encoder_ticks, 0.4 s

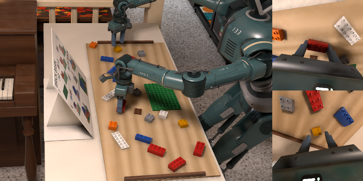R joints 97 32 -111 58 -76 78 -112, 600 -275 63, 0 0 -100, 69 72 0, 48. L joints 85 29 -93 66 89 -84 26, 578 197 32, -1 0 -100, -20 -98 0, 62. Torso joints 344. Base. Camera 653 1668 1189, -7 -80 -59, -100 2 9
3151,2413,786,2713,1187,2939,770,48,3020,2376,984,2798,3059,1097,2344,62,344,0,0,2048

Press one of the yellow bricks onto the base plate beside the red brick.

3150,2413,786,2713,1186,2939,770,48,3063,2426,992,2985,3076,1060,2250,52,345,0,0,2048
